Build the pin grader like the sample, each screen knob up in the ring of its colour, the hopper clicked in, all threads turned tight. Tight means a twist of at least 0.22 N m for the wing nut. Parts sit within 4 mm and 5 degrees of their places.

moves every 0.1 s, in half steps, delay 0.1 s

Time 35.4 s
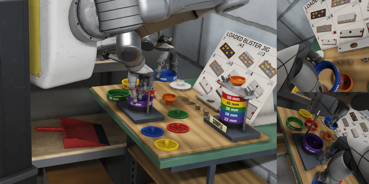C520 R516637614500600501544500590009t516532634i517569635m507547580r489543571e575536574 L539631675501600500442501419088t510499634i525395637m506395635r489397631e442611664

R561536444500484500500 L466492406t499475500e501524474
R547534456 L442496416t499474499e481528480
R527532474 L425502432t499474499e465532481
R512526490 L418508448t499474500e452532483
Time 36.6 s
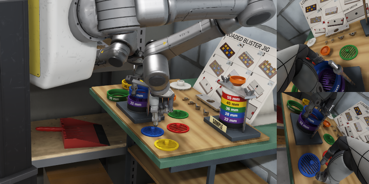C520 R530648602500600500536500593009t516532634i517569635m507547580r489543571e583540559 L517637648500600500442500419088t510500634i526395637m507395635r489397631e427624655

Lt498474500i499506501
Lt498474499
L498500500t498474499
R496498501 L498500502t498474499
Lt498475499
Lt498475500
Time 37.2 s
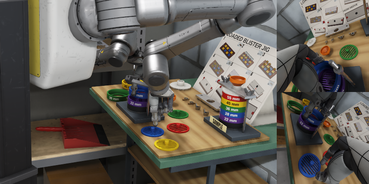C520 R529648602500600500536500593009t516532634i517569635m507547580r489543571e583540560 L517638648500600500442500419088t510499634i525395637m507395635r489397631e427624655

Lt498475500
Lt498474500
L496498497t498474500
L494502497t498474499m501510500
L494508499t498474499
L496510499t498474499
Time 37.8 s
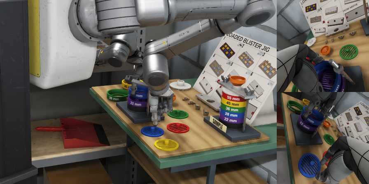C520 R529648602500600500536500593009t516532634i517569635m507547580r489543571e583540560 L516638648500600500442500419088t510500634i525395637m507395635r489397631e426624655

L498510498t498474499m500510500
L498512498t498475500
L498512500t498475500
L498506500t498474500
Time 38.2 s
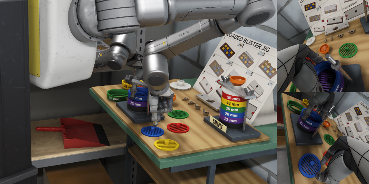C520 R529648602500600500536500593009t516532634i517569635m507547580r489543571e583540560 L516641648500600500442500419088t510500634i526395637m507395635r489397631e424625654

Lt498474500
Lt498474499
Lt498474499
R497496504t500498500i500502501 Lt499486501i499503501m500506501
R492488513 L498500500t500499500i500500501m500501500
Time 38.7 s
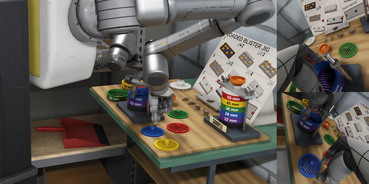C520 R529648602500600500536500593009t516532634i517569635m507547580r489543571e583540560 L516641648500600500442500419088t510500634i526395637m507395635r489397631e424625654

R486484524 L498498500t500501500m500499500r500499500
R482488531i499500500
R485498528 L498490500t500500501m500499500r500498500
R491510515 L498472500t500500501m500499500r500498500
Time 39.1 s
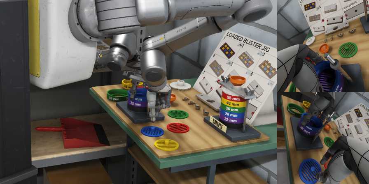C520 R527645608500600500536500593012t515531634i517571636m507547580r489543571e581539565 L516641648500600500442500419092t510502633i526395637m507394635r489396631e425625654

R495514503 L504452501500504500500t499503500m500496500r500495500
R498508498 L515436509500516500500t499507499i500496499m500495500r500492500e526470533
L527438519500526500500i500493498r500494500e524458545
L541450534500532500500i499493498m499498500
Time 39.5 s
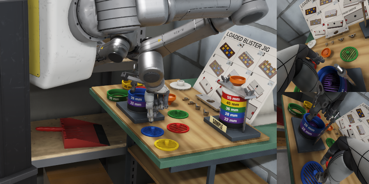C520 R526648609500600500536500593012t515531634i516571636m507547580r489543571e580541566 L518632649500600500437500422096t509505634i526396637m507390635r489391631e428622658

L551468544500536500500
L553484546500538498500i500497499
L546496549500536498500
L535502553500536498500
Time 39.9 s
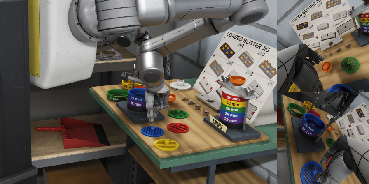C520 R526648609500600500536500593012t515531634i516571636m507547580r489543571e580541566 L528625658499600500419499441104t509510633i525389635m506389635r489388631e432612667

L520506558500536498500
L503508560500536498500
L487510559498536498500
L474512556498538498500
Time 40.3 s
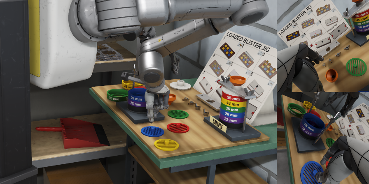C520 R526648609500600500536500593012t515531634i516571636m507547580r489543571e580541566 L534626670499600501406499465104t509510633i525390636m506389635r489388631e428605675

L462516550500536498500
L454518540500536498500
L446518531500536500500
L439518521500536500500
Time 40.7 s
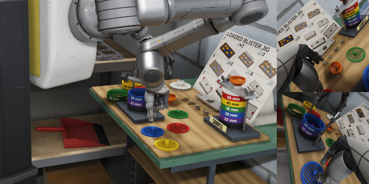C520 R526648609500600500536500593012t515531634i516571636m507547580r489543571e580541566 L527630681500600500400500493104t509510633i525390636m506389635r489388631e416599681

L435520511498536500500
L428522503498536500500
L423524498500536500500
L418530495500536502500
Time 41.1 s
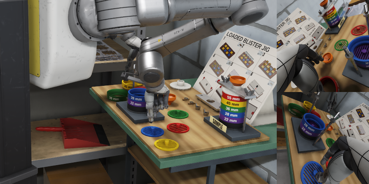C520 R526648609500600500536500593012t515531634i516571636m507547580r489543571e580541566 L511635684501600500403501524104t509510633i525390636m506389635r489388631e398593684

L420532494500530502500
L430536493500518502500
L446538494
L470534497
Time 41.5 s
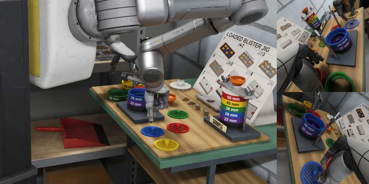C520 R526648609500600500536500593012t515531634i516571636m507547580r489543571e580541566 L495643683500600501409500541104t509510633i525390636m506389635r489388631e385591683

L488524498
L498510498500500500500
hold
hold
